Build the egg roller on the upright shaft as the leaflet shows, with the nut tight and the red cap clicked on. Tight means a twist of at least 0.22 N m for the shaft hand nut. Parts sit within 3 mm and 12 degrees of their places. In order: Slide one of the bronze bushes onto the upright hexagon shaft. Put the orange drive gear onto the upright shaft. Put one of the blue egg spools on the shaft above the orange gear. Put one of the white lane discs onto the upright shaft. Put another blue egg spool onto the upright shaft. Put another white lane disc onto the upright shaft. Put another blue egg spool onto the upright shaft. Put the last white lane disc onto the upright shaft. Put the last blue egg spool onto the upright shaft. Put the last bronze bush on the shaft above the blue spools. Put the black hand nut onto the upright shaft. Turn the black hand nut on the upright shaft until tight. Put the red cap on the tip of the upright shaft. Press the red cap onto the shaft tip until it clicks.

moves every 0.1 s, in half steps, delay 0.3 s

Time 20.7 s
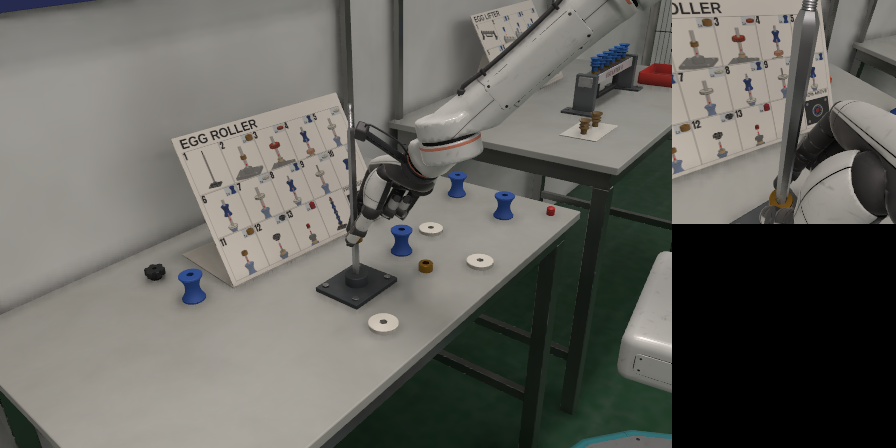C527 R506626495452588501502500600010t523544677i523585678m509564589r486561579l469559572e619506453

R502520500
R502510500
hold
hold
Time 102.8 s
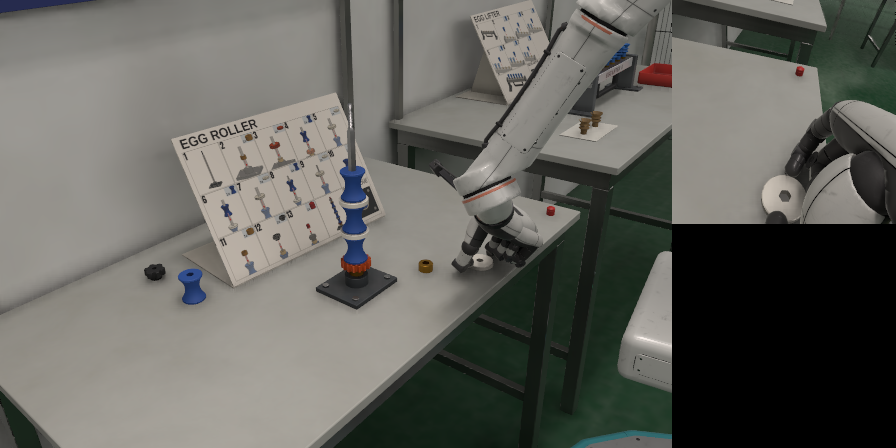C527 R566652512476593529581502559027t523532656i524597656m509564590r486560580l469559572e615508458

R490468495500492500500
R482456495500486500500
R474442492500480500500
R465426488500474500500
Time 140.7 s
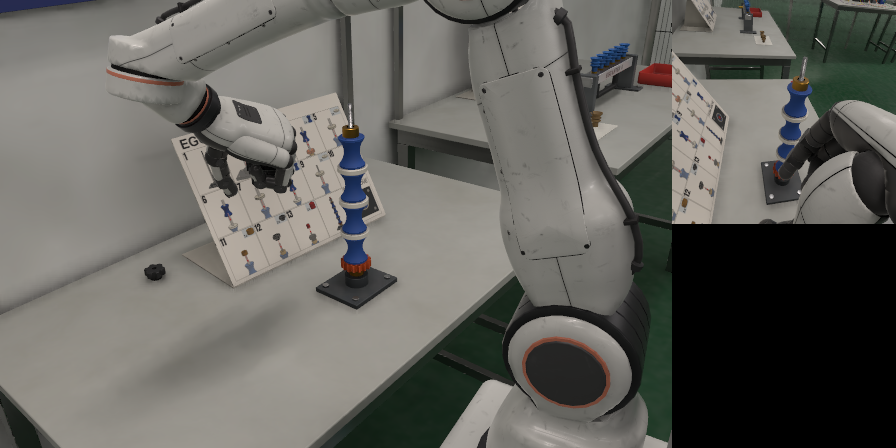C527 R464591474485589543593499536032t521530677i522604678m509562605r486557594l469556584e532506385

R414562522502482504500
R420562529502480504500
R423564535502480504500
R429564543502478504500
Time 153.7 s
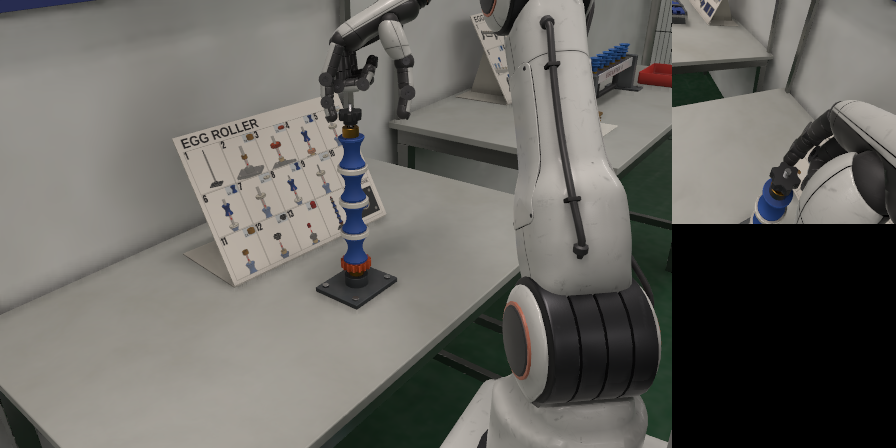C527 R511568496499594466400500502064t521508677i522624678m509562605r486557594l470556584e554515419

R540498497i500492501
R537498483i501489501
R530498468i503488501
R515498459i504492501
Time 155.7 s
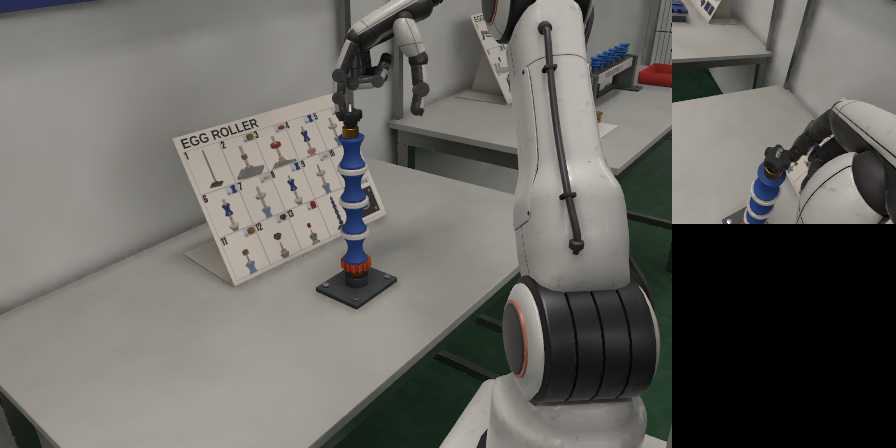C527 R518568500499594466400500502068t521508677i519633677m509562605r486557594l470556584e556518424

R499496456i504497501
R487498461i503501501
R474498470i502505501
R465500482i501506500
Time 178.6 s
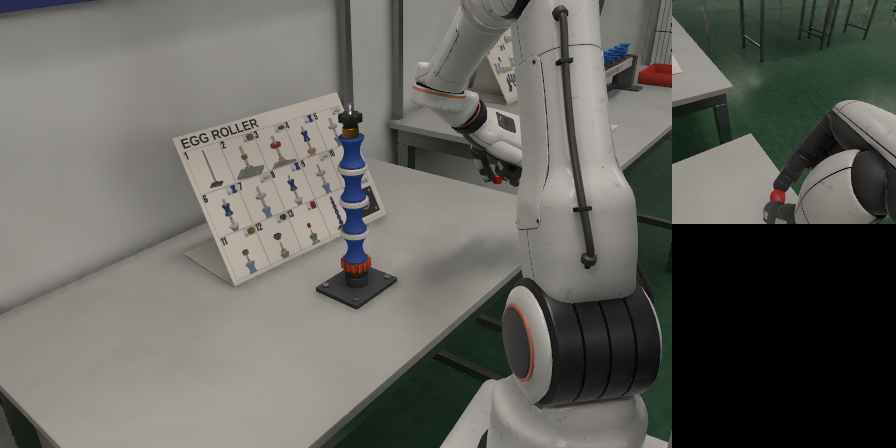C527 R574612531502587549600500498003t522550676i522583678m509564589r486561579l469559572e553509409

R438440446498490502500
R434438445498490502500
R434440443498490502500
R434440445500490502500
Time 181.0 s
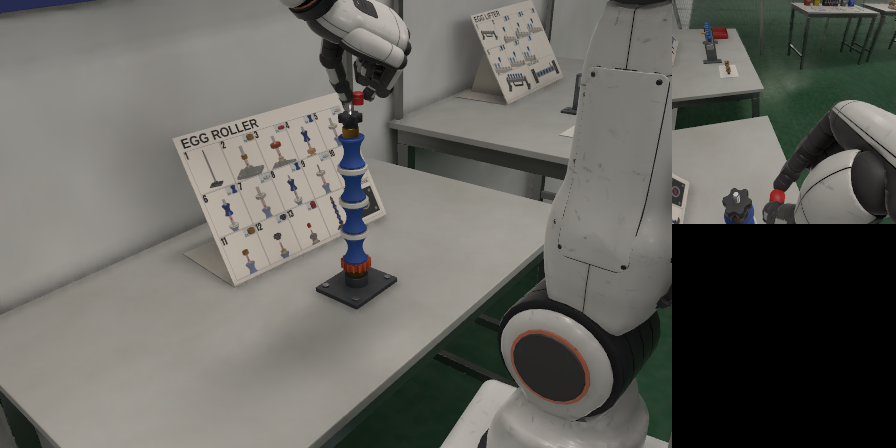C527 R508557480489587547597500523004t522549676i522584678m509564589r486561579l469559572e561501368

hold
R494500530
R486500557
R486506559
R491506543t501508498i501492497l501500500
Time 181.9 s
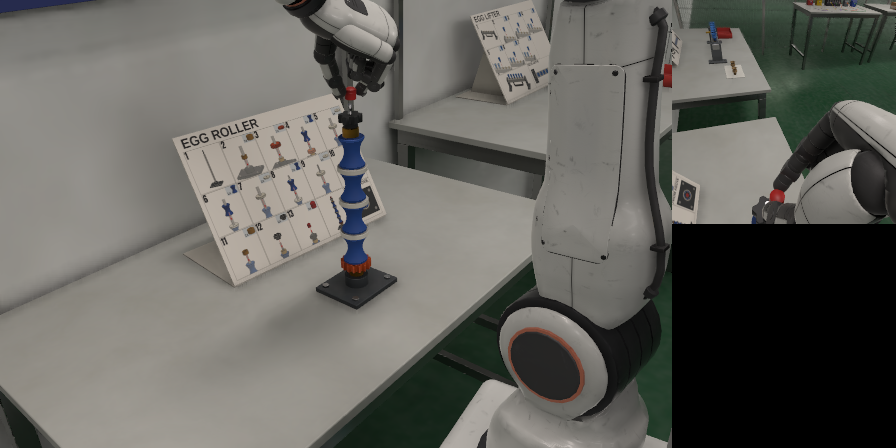C527 R505558492489588547597500523003t522549677i523584678m509563590r486561580l469559573e553501376

R500512498
R502510498m500499501r499500500
R502510498
R500510500t501508498i501492498
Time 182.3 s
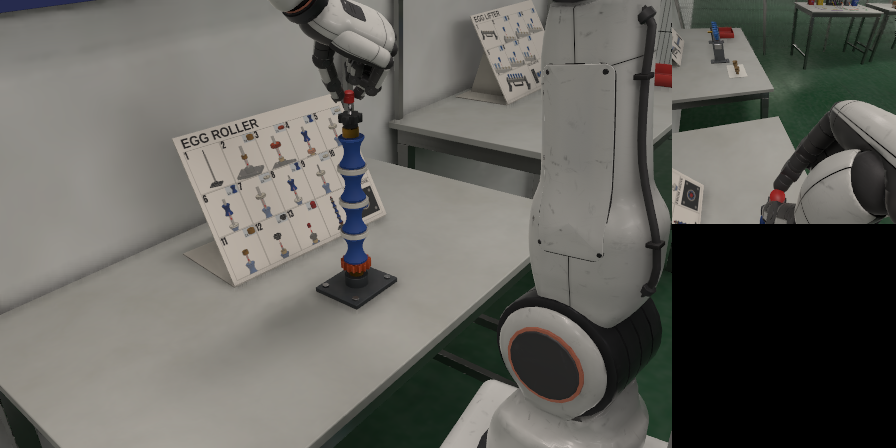C527 R505560494489587547597500523003t522549676i522584678m510564589r486561580l469559573e552501377

Rt501506498i501494498
Rt501506499
Ri501493498
hold
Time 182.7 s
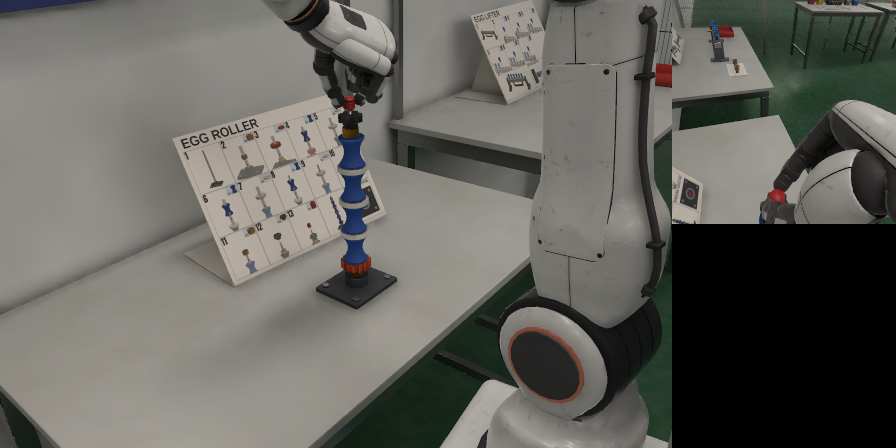C527 R505562494489587547597500523003t522549676i522584678m510564590r485561580l469559573e552501377

Rt500504499i500495499
Rt500501499i500498499
R500498498t500499500i500500499
Rt500499500i500501500
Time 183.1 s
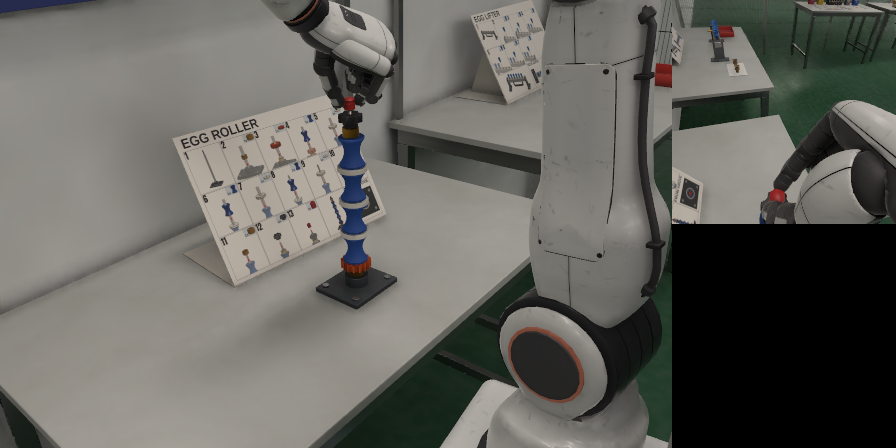C527 R505563494489587547597500523003t522549677i523584678m510563590r485561580l469559573e552501377

R502496500t500498500i500502500
R502492500t500497500i500502500
R504486500t499504500i500498500m499498516r501496514l501496512
R504478500i500497501
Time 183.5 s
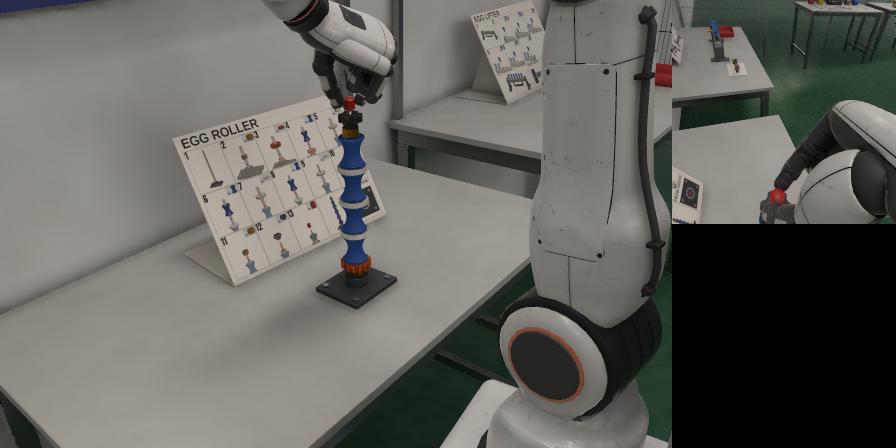C527 R505562494488587547597500523005t522548677i522586678m510563590r485561580l469559573e552501377

R504474500t500506500i500496500
R502480500t500505500i500494500
R502490500t500505500i501494500
R502500500t500505500i501495500
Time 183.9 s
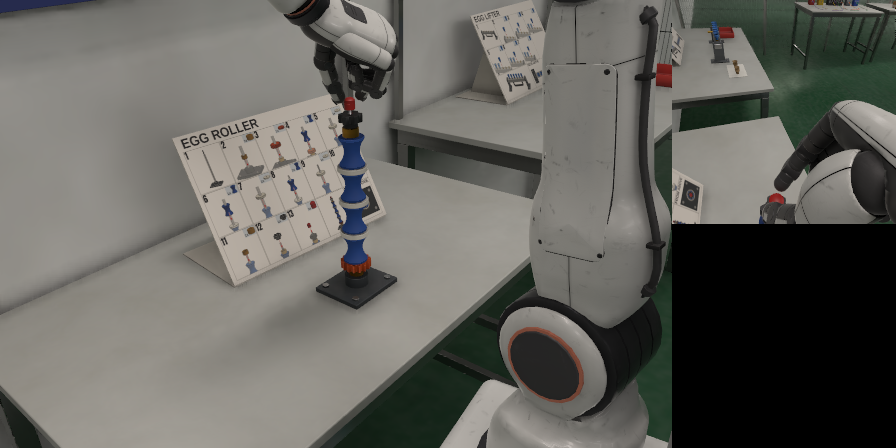C527 R505560494488587547597500524002t521550677i522585678m509561603r486557592l469555583e552501377

R502504500t500505500i501494500
R500508500t500503499i500496499m500500499
R500512498t501512496i502486495m500500497r500501497l501500498
R500514498t502523491i504476490m500499495r500500496l501501496
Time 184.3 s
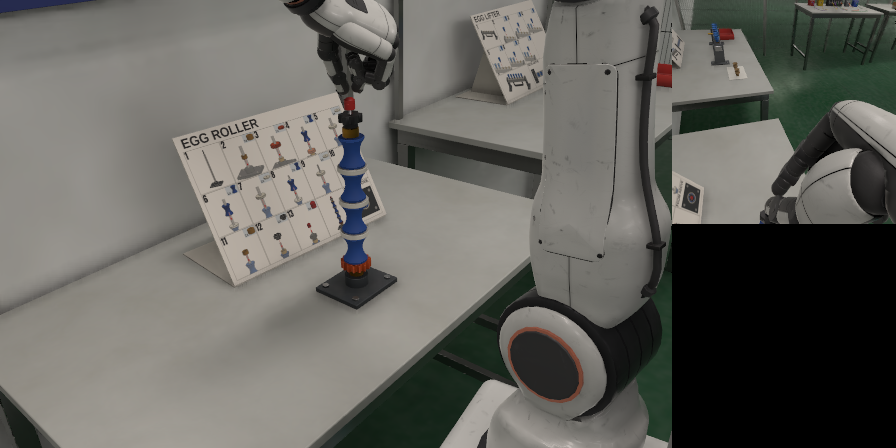C527 R506557494488587547597500524000t522556677i523578679m509561606r486557594l469555585e552501377

R502512500t503530488i506470487m500500495r500500496
R502516500m500500495r500500496l501501496
R502522500m500500495r500500496l501501497
Rm500500496r500500496l500501497
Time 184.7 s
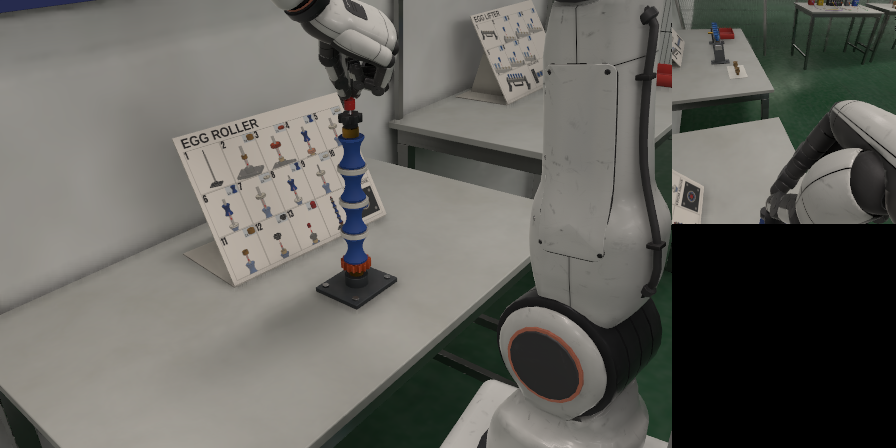C527 R505559494488587548597500524000t522559676i523574678m509561603r486557591l470556582e552501377

Rm500500496r499501496l500501497
Rm500500496r499501496l500501497
Rm500500496r500501496l500501497
R502516500m500501497r500501497l500501497
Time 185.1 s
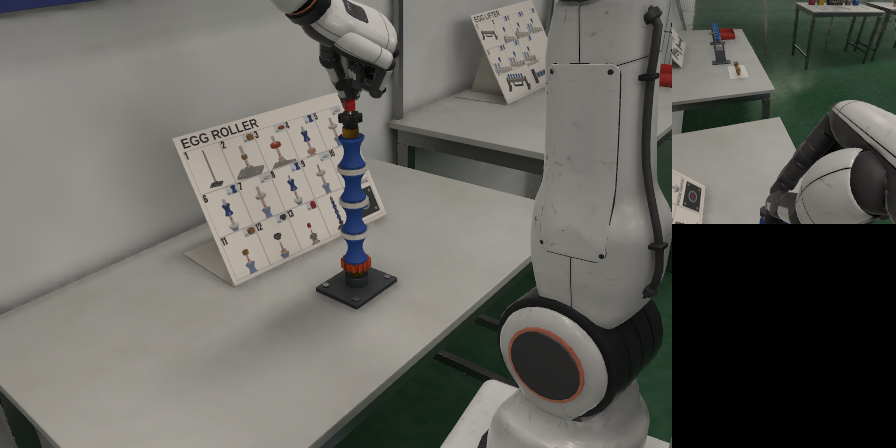C527 R505560494488587548597500524000t522559676i523574678m509561597r486557587l470557578e553501376

R502504500m500502497r500502498
R502488500t502528488i505472487
R505466488t501512495i502489495m500500503r500500502l501499502
R508450472t500482501i499519501m500496506r500499506l501498505
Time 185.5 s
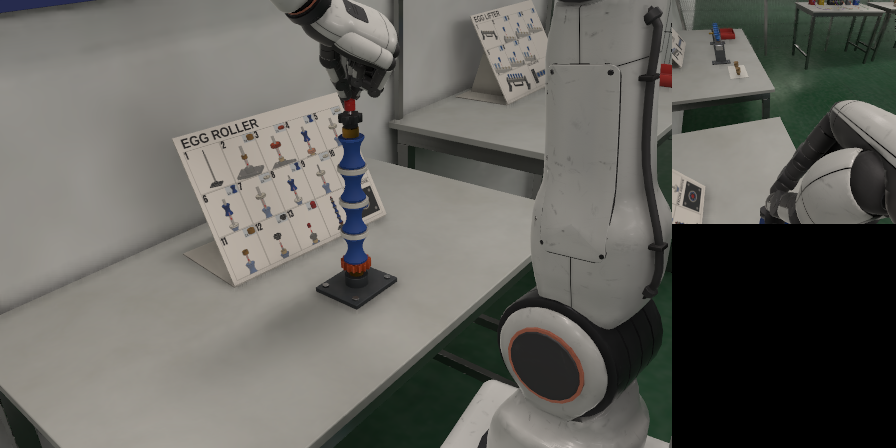C527 R505560494488587548597500524000t523559676i523574678m509562591r486558581l469559574e553501376

R511450453t500466502i497538501m500499513r500498511l500499507
R514458441t500462501i498541501l500499505
R516468439t500473499i499525499m500501507r500500506
R514480443m500500503l500500502
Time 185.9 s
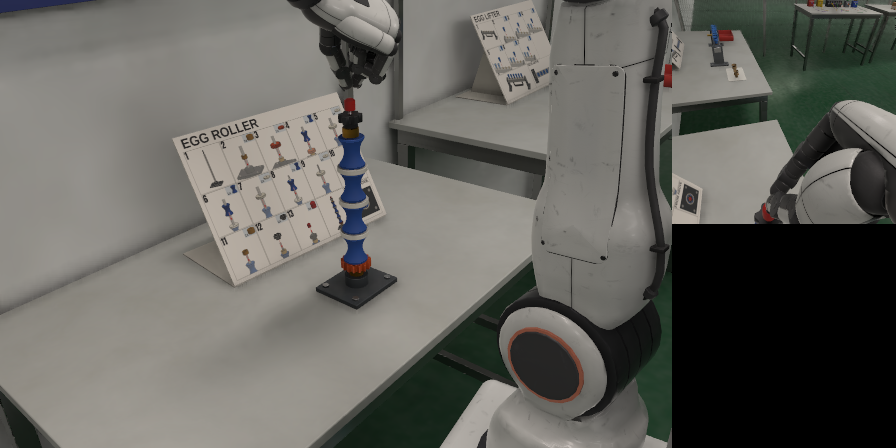C527 R506553491488587547597500524000t522557676i524576677m509562594r486558584l470558576e554501374

R511488457m500500502l500500502
R508496474l500500502
R503498488t500499500
Rl501499501
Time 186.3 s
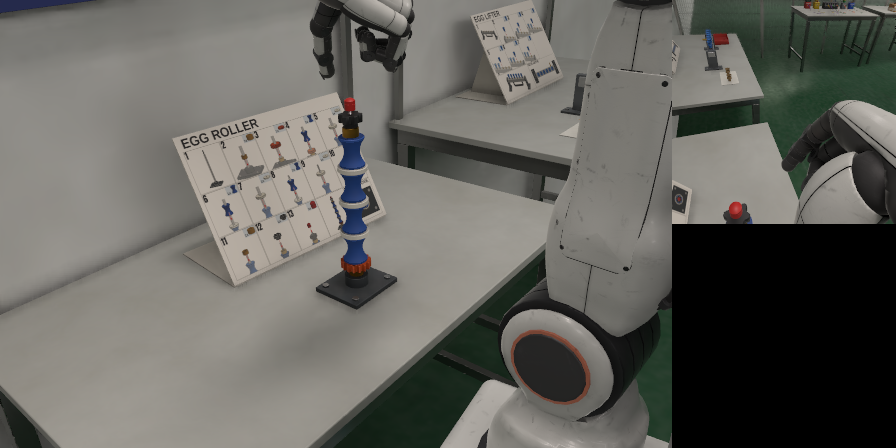C527 R509546478488587548597500524050t522517677i522617678m509561604r486557593l469557581e562501367

Rl501499501
hold
Rl500499501
hold
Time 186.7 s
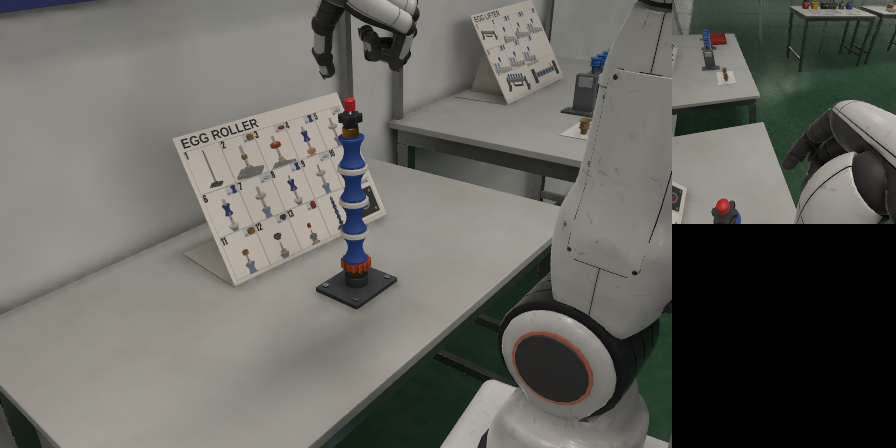C527 R510545474488587547597500524053t522515676i522617678m509562605r486557593l469557583e565501365

hold
hold
hold
hold
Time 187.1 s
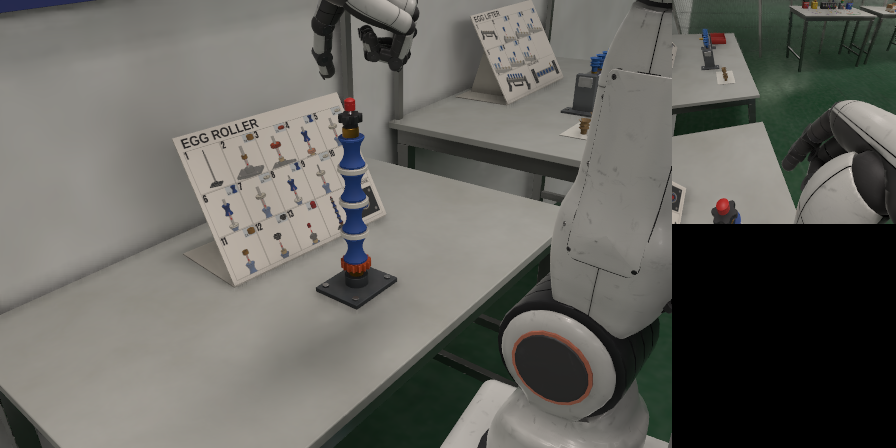C527 R510545475488587547597500524053t522515676i522617678m509562605r486557593l470555584e564501365

hold
hold
hold
hold
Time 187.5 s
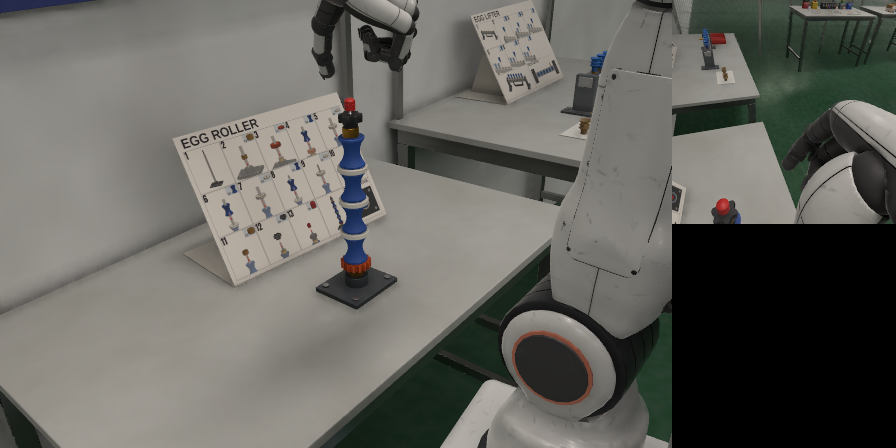C527 R510545475488587547597500524053t522515676i522617678m509562605r486557593l470555584e564501365

done
